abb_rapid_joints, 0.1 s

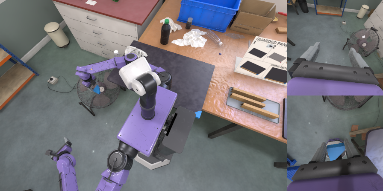R joints 81 21 100 71 42 115 10, 590 -87 904, 0 0 -100, 2 -100 0, 57. L joints 76 98 82 126 27 27 47, 519 379 903, 82 -14 -56, -16 -99 0, 94. Torso joints 717. Base. Camera -46 183 1823, 24 -38 -90, -88 -47 -4
T_ROB_R: MoveAbsJ [81.4,20.8,100.2,71.3,41.6,115.5,10.1], vmax, fine, tool0;
T_ROB_R: g_MoveTo 56.9;
T_ROB_L: MoveAbsJ [76.1,98.2,82.4,126.0,26.5,27.4,47.1], vmax, fine, tool0;
T_ROB_L: g_MoveTo 94.0;
Set_torso [717.4];
Set_base [0.0,0.0,0.0];

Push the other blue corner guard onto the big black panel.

T_ROB_R: MoveAbsJ [81.3,21.5,100.4,72.5,41.6,115.5,10.5], vmax, fine, tool0;
T_ROB_R: g_MoveTo 47.0;
T_ROB_L: MoveAbsJ [76.2,98.3,82.4,126.5,25.9,27.9,47.5], vmax, fine, tool0;
Set_base [9.5,0.1,0.8];
